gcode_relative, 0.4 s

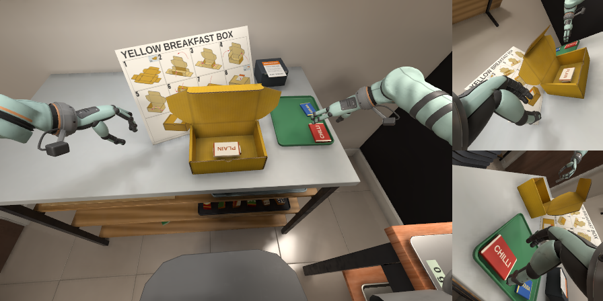R 551 -380 933, 34 -1 -94, 3 100 0, 71, tips 13 -3 105, 17 81 106, 3 81 106. L 438 217 1038, 6 -28 -96, -81 55 -21, 28, tips 13 -19 105, 18 -60 105, 3 -60 105. Base. Camera 112 -6 1404, 58 -4 -81, -7 -100 1

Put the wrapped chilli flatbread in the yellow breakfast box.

T1 G91 G1 X-0.4 Y7.8 Z-19.6 A0.5 B0.0 C0.5 S71.0
T2 G91 G1 X0.0 Y0.0 Z0.0 A0.0 B0.0 C0.0 S27.5
